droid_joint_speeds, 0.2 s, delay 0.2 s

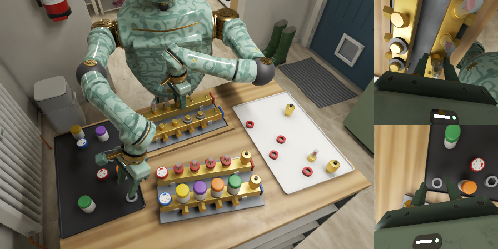R joints 113 5 -101 43 -136 110 55, 712 -160 86, 23 -33 -91, -81 -59 0, 46. L joints 101 16 -76 119 141 -129 -96, 379 23 74, 0 0 -100, -91 -42 0, 38. Torso joints 216. Base. Camera 1055 15 767, -63 3 -78, 10 99 -4

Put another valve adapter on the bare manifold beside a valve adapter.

[-0.02, -0.01, 0.00, -0.02, 0.00, -0.02, 0.00, 0.58, 0.34, 0.06, -0.35, -0.01, -0.14, 0.59, 1.76, 0.66, 0.008, 0.000, 0.000, 0.00]
